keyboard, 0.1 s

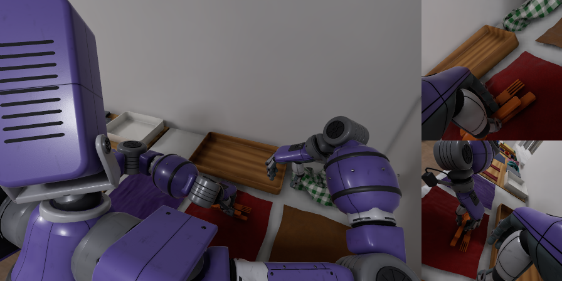R 197 494 443, 0 100 0, -83 0 56, 45, tips 15 17 124, 21 76 126, 4 77 125, -12 77 122. L 39 658 466, 2 100 2, -53 3 -85, 11, tips 15 -34 124, 21 -60 125, 4 -59 125, -13 -54 121. Base. Camera 1468, -2 61 79, 100 3 0

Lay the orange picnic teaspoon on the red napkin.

L> f1 x11
